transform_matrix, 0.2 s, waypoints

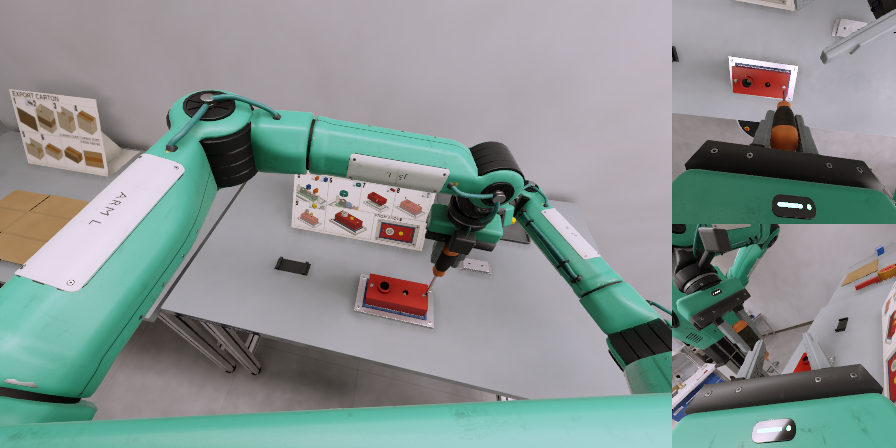R 533 -286 223, -35 94 2, 86 33 -39, 55. L 427 -234 234, 0 -1 -100, -31 -95 1, 29. Base. Head -2 49. Camera 134 -7 684, 66 -2 -75, -4 -100 0
right matrix: 0.369 0.863 -0.346 0.533 0.117 0.326 0.938 -0.286 0.922 -0.386 0.019 0.223; gripper: 0.055
left matrix: 0.950 -0.311 -0.001 0.427 -0.311 -0.950 -0.008 -0.234 0.001 0.008 -1.000 0.234; gripper: 0.029
base: 0.000 0.000 0.000
head: -0.040 0.849

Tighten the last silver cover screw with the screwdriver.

left matrix: 0.912 -0.409 0.006 0.427 -0.409 -0.912 -0.007 -0.234 0.008 0.004 -1.000 0.234; gripper: 0.000
head: -0.041 0.849
